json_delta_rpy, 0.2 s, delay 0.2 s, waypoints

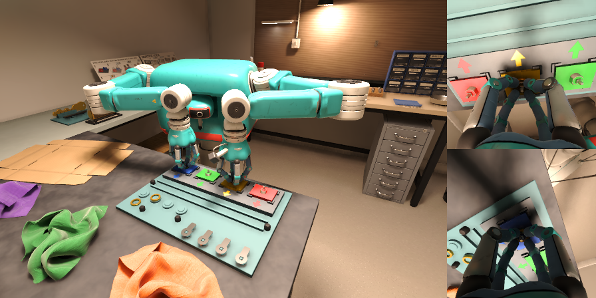R 374 81 847, -1 0 -100, -13 99 0, 14, tips 0 -12 121, 14 0 122, 0 15 122, -16 0 122. L 404 259 847, 0 -1 -100, 46 -89 1, 15, tips 0 14 121, 15 0 122, 0 -14 122, -15 0 122. Base. Camera 919 432 1221, -83 -33 -46, -36 93 -3

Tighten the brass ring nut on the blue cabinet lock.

{"right": {"position": {"x": 1.0, "y": 0.0, "z": -2.8}, "rotation": {"roll": -0.6, "pitch": 0.1, "yaw": -51.8}, "grip": 0.00, "thumb": {"thumb_x": 0.0, "thumb_y": 12.0, "thumb_z": -7.0}, "index": {"index_x": -19.0, "index_y": 0.0, "index_z": -12.0}, "middle": {"middle_x": 0.0, "middle_y": -21.0, "middle_z": -13.0}, "ring": {"ring_x": 19.9, "ring_y": 0.0, "ring_z": -12.0}}, "left": {"position": {"x": 0.3, "y": -0.5, "z": -2.5}, "rotation": {"roll": 0.2, "pitch": -0.5, "yaw": -52.3}, "grip": 0.00, "thumb": {"thumb_x": 0.0, "thumb_y": -9.9, "thumb_z": -5.2}, "index": {"index_x": -18.0, "index_y": 0.0, "index_z": -10.1}, "middle": {"middle_x": 0.0, "middle_y": 19.0, "middle_z": -11.0}, "ring": {"ring_x": 19.0, "ring_y": 0.0, "ring_z": -11.0}}, "base": {"forward": -0.9, "left": 0.0, "turn_left": 0.0}}
